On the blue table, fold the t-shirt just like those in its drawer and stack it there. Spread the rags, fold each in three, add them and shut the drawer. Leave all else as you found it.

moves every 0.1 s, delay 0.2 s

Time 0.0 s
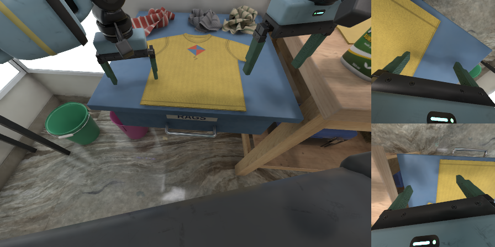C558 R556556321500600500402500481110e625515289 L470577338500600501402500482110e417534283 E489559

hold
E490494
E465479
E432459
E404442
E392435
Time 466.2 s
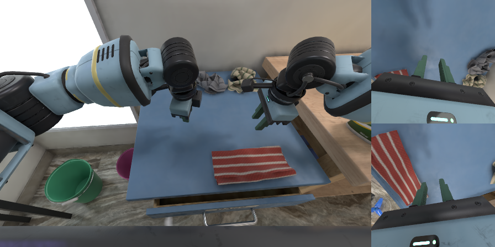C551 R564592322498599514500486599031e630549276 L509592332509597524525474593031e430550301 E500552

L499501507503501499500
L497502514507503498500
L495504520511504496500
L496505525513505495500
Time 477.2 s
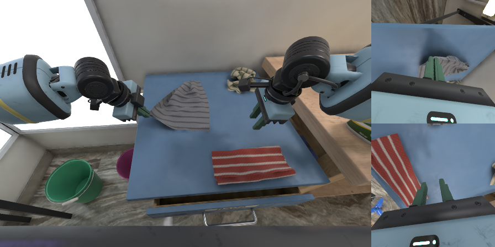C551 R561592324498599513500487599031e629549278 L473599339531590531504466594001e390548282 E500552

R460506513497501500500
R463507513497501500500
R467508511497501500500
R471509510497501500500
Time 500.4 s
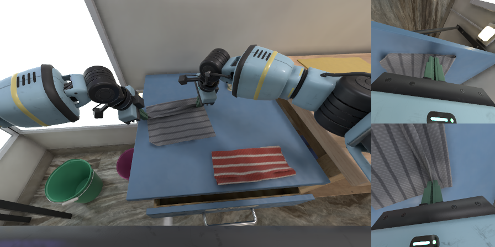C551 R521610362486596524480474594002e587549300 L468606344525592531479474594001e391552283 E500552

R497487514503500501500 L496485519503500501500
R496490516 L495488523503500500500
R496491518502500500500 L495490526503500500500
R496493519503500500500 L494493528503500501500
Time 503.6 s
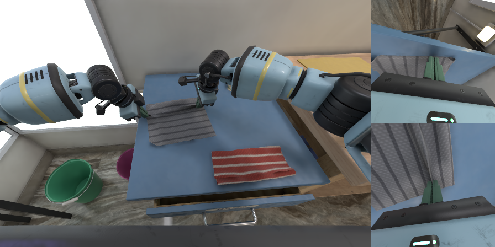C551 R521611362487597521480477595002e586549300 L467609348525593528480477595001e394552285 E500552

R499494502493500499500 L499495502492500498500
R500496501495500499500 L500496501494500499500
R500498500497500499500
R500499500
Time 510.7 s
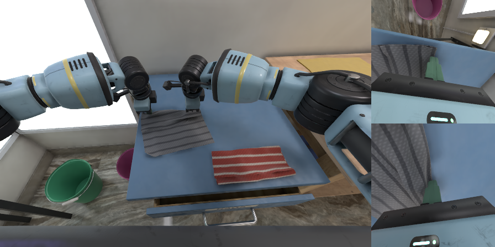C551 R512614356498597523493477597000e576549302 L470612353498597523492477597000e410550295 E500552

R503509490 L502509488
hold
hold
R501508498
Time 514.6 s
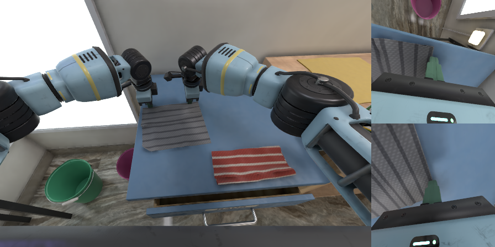C551 R512613370497598520488480597000e563550302 L469612365498598519488480597000e418551298 E500552

L500502501
hold
hold
R500496501500499500510 L500498500500500500510
R500491501499499500507 L500494500500500500507
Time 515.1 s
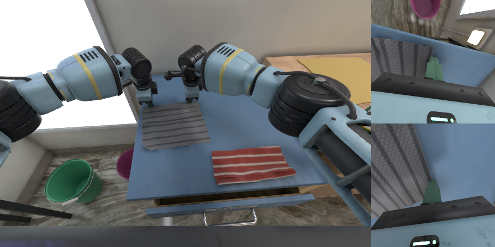C551 R511613370497598520488480597000e563550301 L469612366498598520488480597000e419551298 E500552

R500486500 L500489500
R500485497498500499506 L500487497499500500508
R503486490497500499500 L502488489497499500500
R506489480496499499516 L505490479496499499512
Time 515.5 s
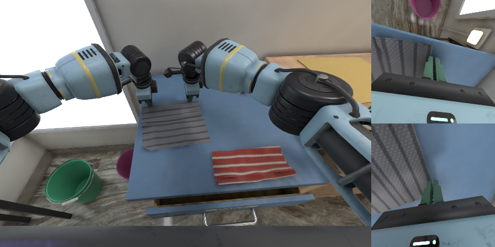C551 R512609370497598519488481597004e563548302 L469609365498598519488481597004e418549298 E500552

R511490469495499499500 L509491466495499499500
R513491460495499499507 L510491456495499499507e483494494
R514492454495498500500 L512492449495498499500e484494494
R515494451494498500508 L511493447494498500508e486497494
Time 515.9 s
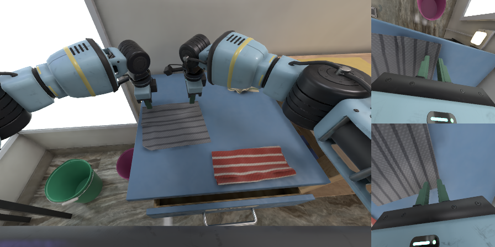C551 R514605362499599514486486598020e571545302 L471605357498599514487485598020e415548297 E500552

R514496453494499499500 L510495450494499500500e489499495
R512498457494499499500 L509498455494499499500
R509502465495499499500 L507501463495499499500
R506507470496500499500 L505505469496499500500
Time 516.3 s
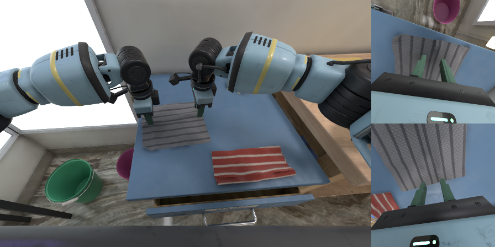C551 R520602343499600507484493598035e587543300 L475602335499600507485492599035e408547294 E500552

R503513474497500499500 L503509474497500500500
R502516477497500500500 L502513477497500499500
R500515483 L501512483
R500511489 L500509489499500500500
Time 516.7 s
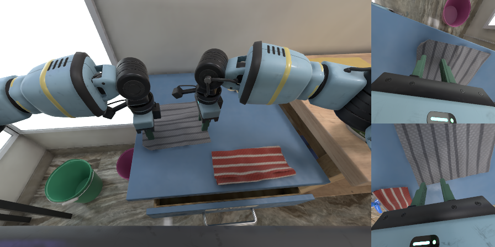C551 R523605328500600502483498599035e595546298 L478605320500600502484498599035e405550292 E500552

R500506494499500500500 L500505494
R500502498 L500502498
hold
hold
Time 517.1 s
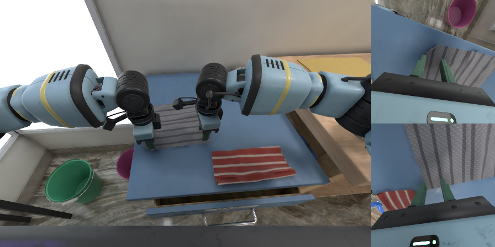C551 R523609323500600500483500599035e595548298 L478608316500600500484499599035e405551292 E500552

R501502500 L501503502
R501505500 L503506503
R501507500 L503508502
R501507500 L502508501
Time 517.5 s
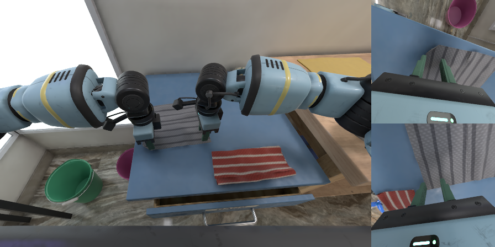C551 R523609323500600500483500599035e595548298 L478609316500600500484500599035e405552292 E500552

R501507500 L500507501
R500506500 L500506500e499499500
R500504500 L500504500
R500503499 L500502500
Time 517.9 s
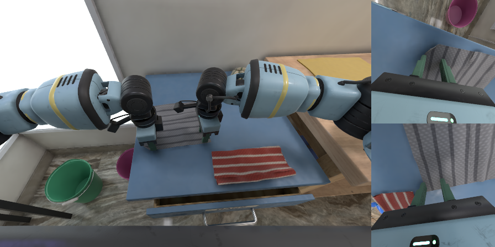C551 R523612323500600500483500599035e596549298 L479612317500600500484500599035e406553292 E500552

hold
hold
hold
hold
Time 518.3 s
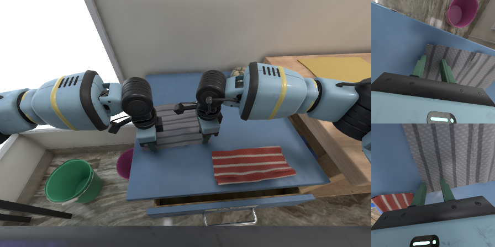C551 R523614323500600500483500599035e596550298 L479613317500600500484500599035e406553292 E500552

R500501501 L500502500
R500503501 L500503500
R500505500 L500504500
R500505500 L500505500
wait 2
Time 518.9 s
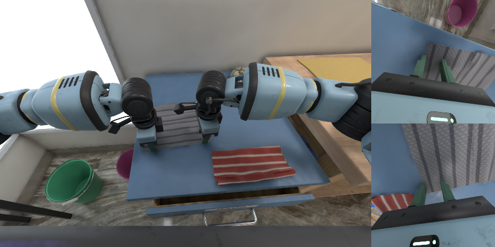C551 R523614324500600500483500599035e595550298 L479613317500600501484499599035e406553292 E500552

hold
L500504500
hold
R500504500500500500490 L500504501499500500490
R500504502500500500490 L500504502499500500490
R500504504500500500490 L500504503499500500490
R500504504 L499504503
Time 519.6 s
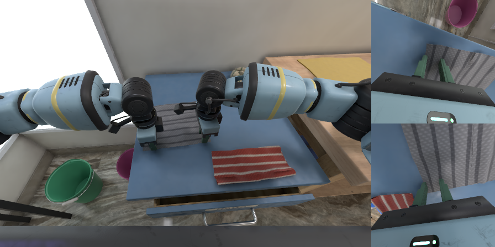C551 R523614324500600500483500599025e595550298 L479613317500600500484500599025e406553293 E500552

R500504504500500500495 L499504504500500500495
R499504505 L499504505
R499504504500500500494 L499504504499500500495
R500504504 L499504504
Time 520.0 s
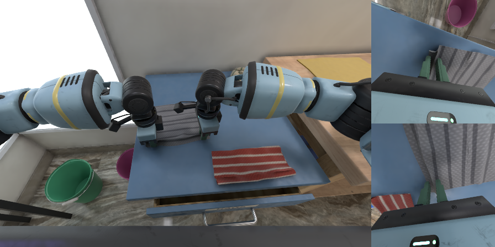C551 R523614325500600500483500599015e595550298 L479613319500600501484499599014e406553293 E500552

R500504504500500499495 L499504504500500500495
R500504505 L499504504
R500504503500500500500 L499504503
R500504502
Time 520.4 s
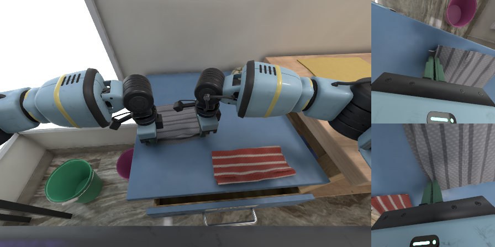C551 R523614327501600500483500599002e594550299 L478613320500600500484500599002e406553293 E500552

hold
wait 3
R500498502 L499499502
R500492503 L499492503
R499483504 L499483504
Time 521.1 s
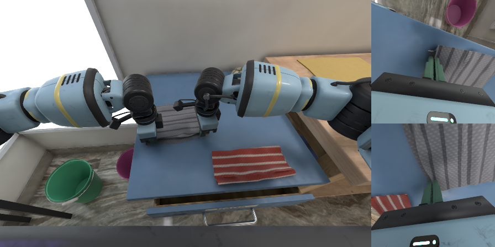C551 R523614327500600500483500599002e594550299 L478613320500600500484500599002e407553293 E500552

R498478506 L499477505
R497477510 L499477509
R497479514 L498479514
R498483518 L497483518499500500500
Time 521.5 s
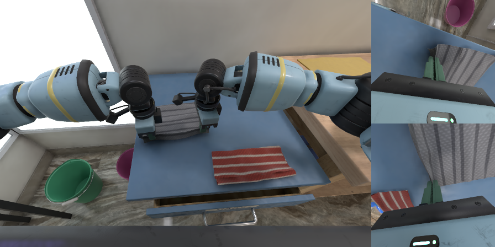C551 R522607329500600500483500599002e592546299 L478606322500600500484500599002e407549293 E500552

R497486521 L497487521
R496490523 L496490523
R496493524 L496493524
R496497525 L496497525501500500500e508494504
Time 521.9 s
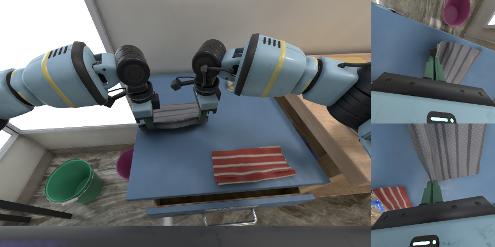C551 R521600337500600500483500599002e587543300 L477599330500600499484501599002e409546294 E500552

R496501525 L496501525
R496505524502500500500 L496506524502500500500
R496509524 L496510524
R497513522502500500500 L496513522502500501500
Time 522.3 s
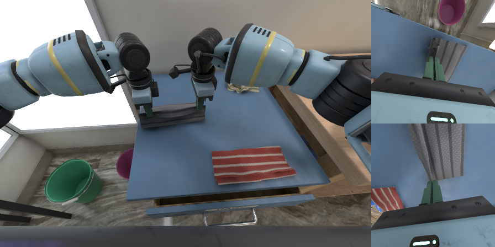C551 R520598347500600500483500599002e582543301 L475597339500600500484500599002e412545296 E500552

R497517519502500501500 L497516519502500501500
R497520516502500501500 L498520516502500500500
R498521513503500500500 L498521513503500500500
R499517508 L498518508
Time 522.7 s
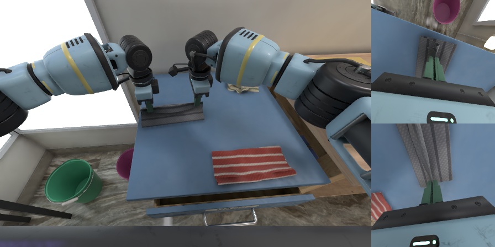C551 R518604356500600502483498599002e574545302 L474603349499600502484498599002e416547297 E500552

R499513504 L499513504
R500506502 L500506502501500500500
R500502501501500501500
hold
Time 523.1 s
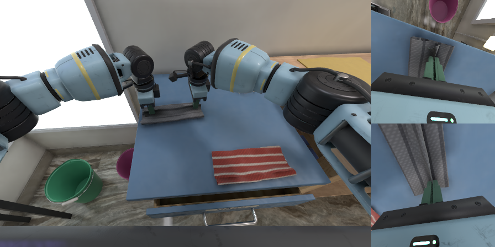C551 R518611360500600504483496599002e571549302 L473610353499600504484496599002e417551297 E500552

hold
hold
R500503500 L500503500
R500506500500500500510 L500506500500500500509
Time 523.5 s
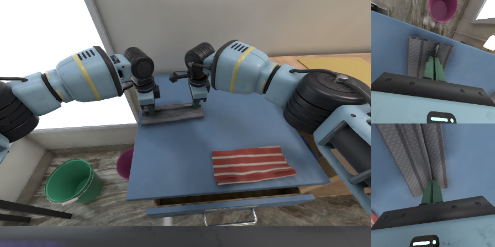C551 R517611360499600505483495598002e571549302 L473611353499600505484495599002e417551297 E500552

R500505499500500500509 L500505499
R500502496500500500516 L501501497500500500515
R501500494 L501500493
R502500493500500500522 L501501492500500500515
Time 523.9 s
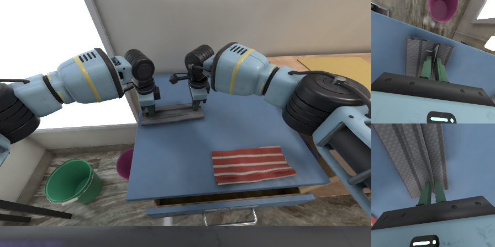C551 R517613359499600505483495598018e572550302 L473612352499600505484495599024e417552297 E500552

R502500492 L501500492e496497499
R501500491 L501500492e496496499
L501500495
R500500498
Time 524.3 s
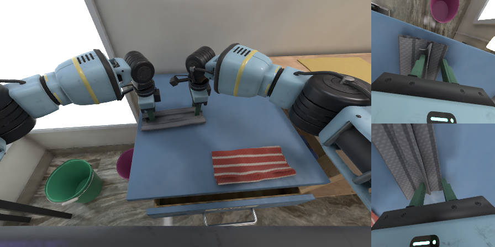C551 R518613356499600505483494598040e574550302 L473612349499600505484495599039e416552297 E500552

hold
hold
R500492499 L500493498
R500485497 L501485497
R501481497 L501481497
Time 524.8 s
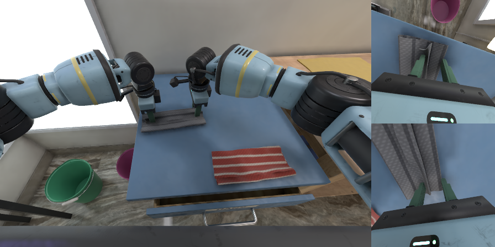C551 R518612355499600505483495598040e576550301 L474611348499600505484495599039e415551296 E500552

R501483497 L500482497
R501489499 L500489498
R500496499
L500500500
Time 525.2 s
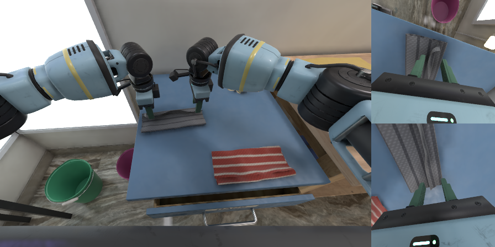C551 R518605354499600505483495598040e578546302 L474604347499600505484495599039e414548296 E500552

hold
hold
hold
hold
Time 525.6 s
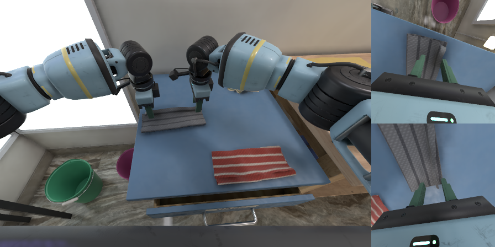C551 R518605354499600505483495598040e578546302 L474604347499600505484495599039e414548296 E500552

hold
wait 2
R498503494499500497504 L499503494500500498504
R496505488499500495512 L499505488499500496512
R494507484499500493500 L497507483499500493500
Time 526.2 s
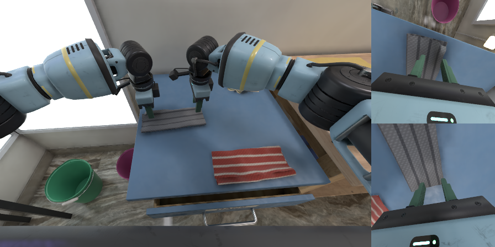C551 R518605354499600505484495599040e578546302 L474604347500600505484495599039e414548296 E500552

R495508483499500492507 L497508482499499491508
R494509484499500491500 L498508484498499491500
R495507488498500491507 L499508488498500491506
R498506492498499491500 L500506492499500491500
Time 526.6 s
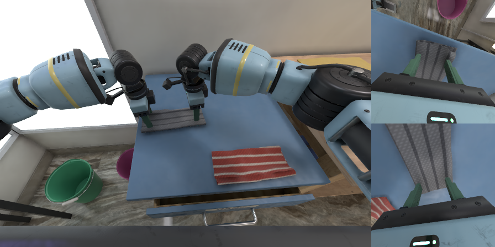C551 R516608347510599504483498599059e575546302 L473607340510599504483498598059e406551293 E500552

R499505497499499492500 L499505497499500492500
R499504502500500495500 L499504502499500495500
R499503507 L499504507
R500504510 L499503510e504498503
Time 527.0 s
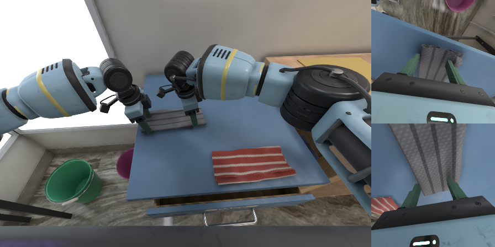C551 R515611345522598502482502598066e568547302 L473610337522598502483502598065e400555289 E500552

R499504511 L499503511
R498504510 L499503510
R498504508 L499505508
R499504505 L499504506
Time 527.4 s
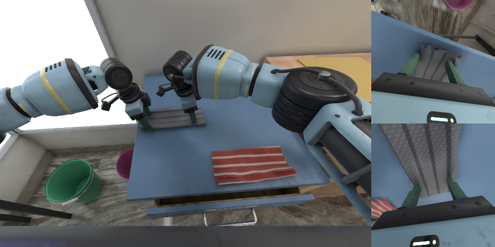C551 R515612349523597502483502598066e563547302 L472611341522597501483502598065e401555289 E500552

R500503503 L499503503
R500503502
L499503501
hold
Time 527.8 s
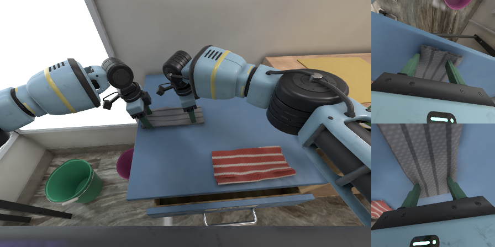C551 R514613351523597502483502598066e561548302 L472612343523597502483502599065e403556290 E500552

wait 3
L500504500
hold
hold
L499503500
hold
hold
R501502501 L500503500
R505502499 L505504499
R510502498 L510503498
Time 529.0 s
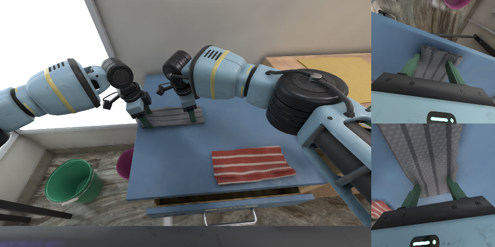C551 R514613351523597502483502598066e561548302 L472612344523597502483502599065e403556290 E500552

R517502496 L516502495
R521501494 L520502493
R523500493 L521501493
R522499493500501500500 L522500493499501500500
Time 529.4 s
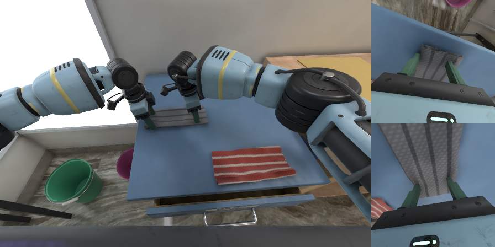C551 R520613349522597502483502598066e569548302 L477612342522597502483502598066e406556292 E500552

R521499493 L522500492
R521499493 L522499492
R521500493 L521500493
R521501493 L521501494
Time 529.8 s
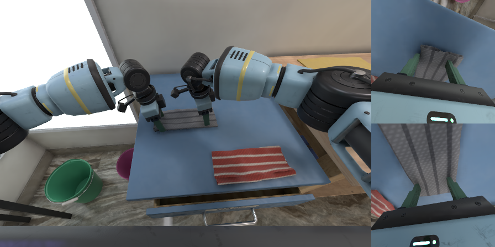C551 R528613346522597502483502599066e577547302 L485612339522597502483502599066e410557293 E500552

R522502493499501500500 L521502493500501500500
R522502493 L521503493
R522503493 L521504493
R522503493 L521504493
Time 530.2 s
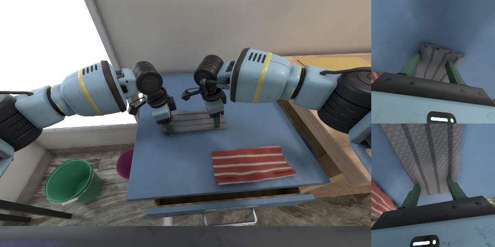C551 R537613343522597502484502599066e587547300 L495612336522597502484502599066e415557296 E500552

R521501492500501499500 L521502492
R521500492 L521501492499501500500
R521500492 L521500491
R521499491 L520500491
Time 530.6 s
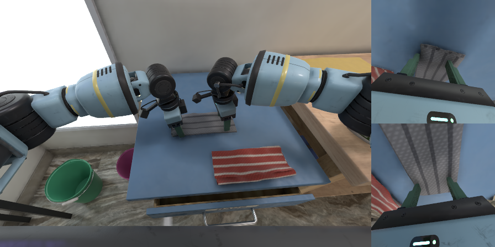C551 R547613339523597502485502599066e598546297 L504612333522598502484502599066e423558298 E500552

R520499491 L520500491
R520499491 L520500492
R520500492500501500500 L521500492
R521501492 L521501492500501500500
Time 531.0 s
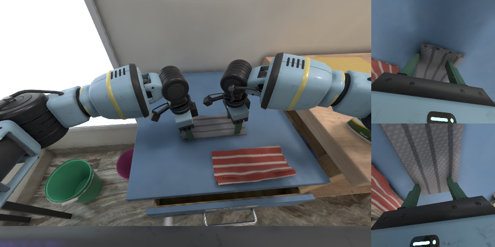C551 R556612336523597502485502599066e607546293 L513612329522598501485502599066e430559299 E500552

R521502493 L522503493
R522503494 L522503495
R522503495 L522503495
R523503496 L521502495
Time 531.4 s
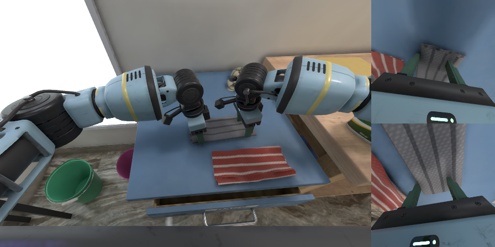C551 R565613333523597502486502599066e615546289 L522612327522598502486502599066e438560300 E500552

R523502497 L521500496
R522500497 L522499497
R517499498 L518499498
R511500499 L512499499
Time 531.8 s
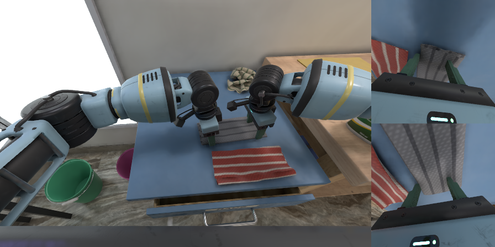C551 R574613331523597502486501599066e622545284 L531612325522598501486502599066e446560300 E500552

R506500499 L505499500
hold
R500500500
hold
